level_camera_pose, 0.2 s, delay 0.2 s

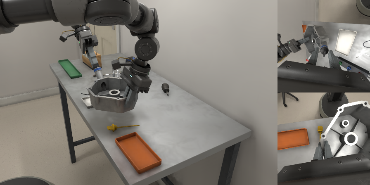R -40 400 707, -33 94 -5, -54 -15 83, 7. L -176 321 890, 38 75 -54, -24 64 73, 32. Camera 499, 0 45 89, 100 -1 0
R490600427467594495446485583007 L456580472538575446476564573032

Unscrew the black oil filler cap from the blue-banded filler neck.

R490599427465594497446483583000 L456580472538575446476564573000
